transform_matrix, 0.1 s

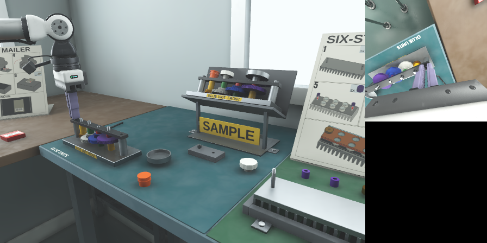R 617 172 81, 0 0 -100, 38 92 0, 8. Base. Camera 165 -443 269, 82 49 -30, 50 -87 -4
matrix: -0.923 0.384 -0.002 0.617 0.384 0.923 -0.003 0.172 0.001 -0.003 -1.000 0.081; gripper: 0.008
base: 0.000 0.000 0.000

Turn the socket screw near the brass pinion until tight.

matrix: -0.921 0.390 0.003 0.618 0.390 0.921 -0.004 0.171 -0.004 -0.002 -1.000 0.080; gripper: 0.000
